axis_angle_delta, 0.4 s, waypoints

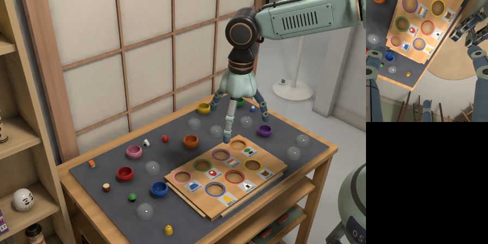R 254 -347 288, 0 0 -100, 0 100 0, 142, tips 0 -82 147, 71 41 147, -71 41 147. Base. Camera 872 194 861, -51 -63 -58, -77 63 0

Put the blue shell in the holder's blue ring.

position: 0.0 0.0 0.0
base: 9.6 -0.9 -0.1
